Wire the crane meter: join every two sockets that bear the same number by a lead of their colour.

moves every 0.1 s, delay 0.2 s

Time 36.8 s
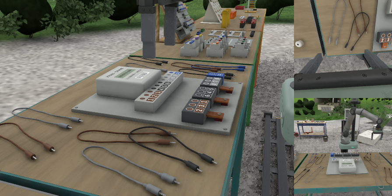C521 R507531393500600500534500594110e577445443

hold
R501504500499501499500
R503511501497503498500
R505523503495507495500
R508536504492511492500
R511547505489514489500
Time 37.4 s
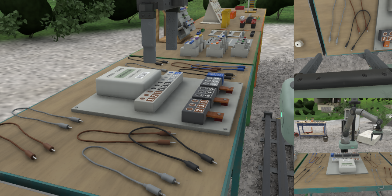C521 R508534393502600497538502593110e576445444

R513553506488515487460
R513555506488516486460
R512552505489515485460
R512548503491514486460
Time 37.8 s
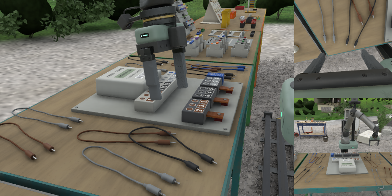C521 R513556395518596479557507582080e568450448

R510545501492513487466
R509537500493510489500
R505524500496506492500
R503512499498503496500
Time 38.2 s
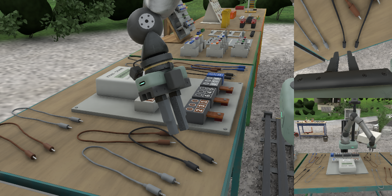C521 R518577396532587462574502567021e554461455

hold
hold
hold
R500500500
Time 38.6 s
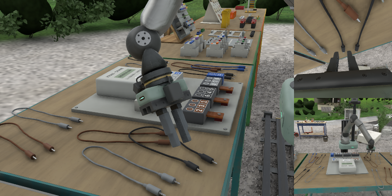C521 R519582396535584458577500564021e549466458

R502503498498500498500
R505506494495500496500
R507511491492500494500e485520515
R509515489491500492500
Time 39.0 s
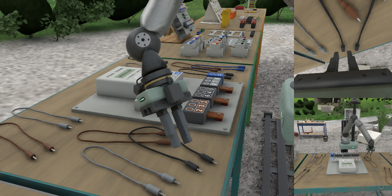C521 R520582396536582456577500564021e548467458

R508517491492500493500
R506515493494501496500
R503510496496501498500
R501506499499500499500
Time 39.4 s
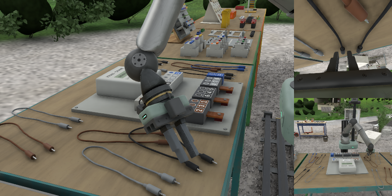C521 R523589391544572447577500564021e541477463

hold
R500501500500500500479
hold
hold
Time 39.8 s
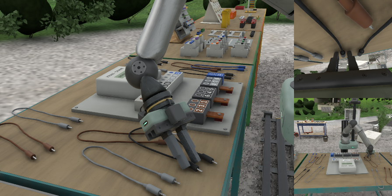C521 R524591391545571445577500563021e539481464

hold
R500499500
R500496501
R500492501501500501500
R499484505502499505500
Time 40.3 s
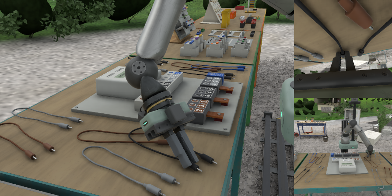C521 R524591391545571445577500563011e539481465

R498476510503498509500
R496472521506497515500
R494473532508497519500
R493478544509495523500
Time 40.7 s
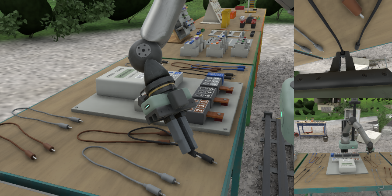C521 R523583394538577449576506565011e544473465

R491484554511493525500
R490487557511493525500
R490490557511492523500
R491492557512491522500
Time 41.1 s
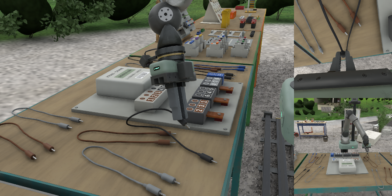C521 R519574415510592463565522573011e563454466

R491491556512490522500
R490489558513489523500
R490489561514488523500
R491489559513487521500
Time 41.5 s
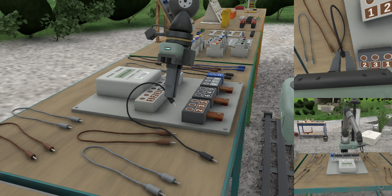C521 R514570440481596478544529585011e579445468

R491489557513487520500
R491491557514486520500
R491494556514485520500
R492502549512485518500
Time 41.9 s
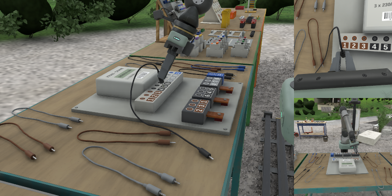C521 R509565466453588489517521596011e591442476

R494511539511487516500
R496518526509490513500
R498521515506493508500e490519525
R500516507503496504500e490512513
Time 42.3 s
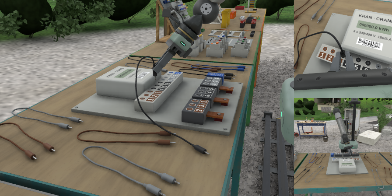C521 R505567486434574491492504600011e597448496

R500509501e494506505
Re497502501
hold
hold
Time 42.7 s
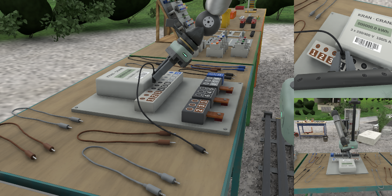C521 R505573488430571491486500599011e593454504

hold
R499501501
R499503501500500501500
R500505500
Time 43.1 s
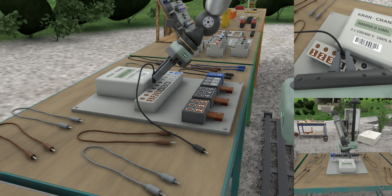C521 R505573488430571491487500599011e593454504

R500506499
R500508500
R500509501
R500510501
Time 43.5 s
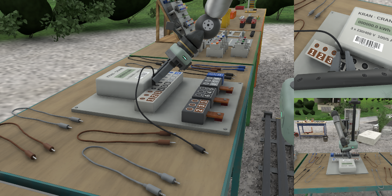C521 R505575488429570491486500599011e591456505

R500510500
R500510501
R500506501
R500503501
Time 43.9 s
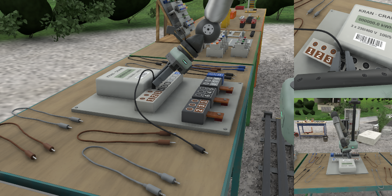C521 R505578488429569490486500599011e589458507

R500500500
hold
hold
R500500501500500499510
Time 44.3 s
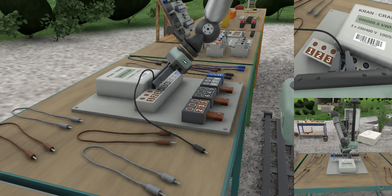C521 R505578488429570491487500599011e589458507

hold
R500499500500500500500
hold
hold
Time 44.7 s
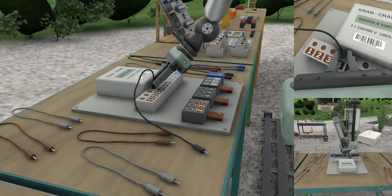C521 R505578489430571491487500599021e589458506

R503498500
R505493501
R506484500499501499500
R507478496496502497500
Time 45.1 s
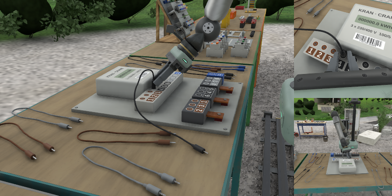C521 R506577488430570491487500599021e590457506

R507477483492504491500
R506480470487506486500
R506490455483509480500
R510500446480512476500
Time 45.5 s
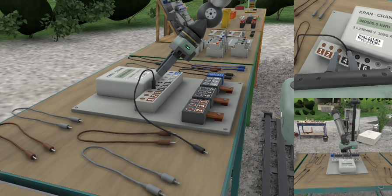C521 R509567484436576488492510599021e598451501

R514506437480514473500
R517509435482515471500
R516510436485516469500
R514509438487517468500
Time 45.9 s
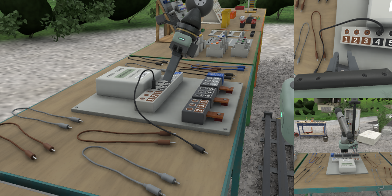C521 R515568459465590474520535592021e594447492

R512511438489518466500e453516485
R510514440491518464500
R509518448494516466500
R509520458497513470500
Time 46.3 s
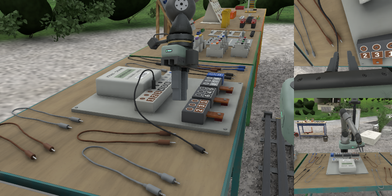C521 R521572435498593463555532577021e577450482

R508518473499510478500
R505514486500506487500
R503507494500503494500
hold
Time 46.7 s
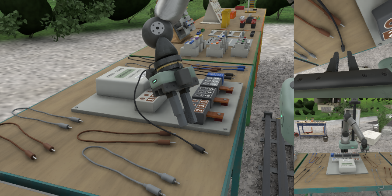C521 R525580416532584456579502561021e557462476

hold
hold
hold
R502503498497499499500
R504506494495499497500
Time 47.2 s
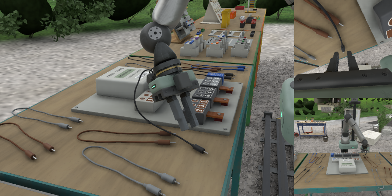C521 R526582415534583455580499560021e554465475

R506511491493499495500
R509515488491499494500
R507517489491499495500
R505515492494499496500
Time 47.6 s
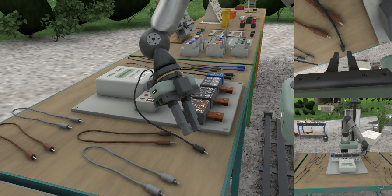C521 R527584412538578451579500561021e551470478

R502510497497500498500
R501506499
hold
R500501500500500500479
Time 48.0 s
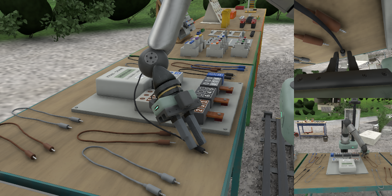C521 R530590409543570444579501562021e545479482

hold
hold
hold
R500499500
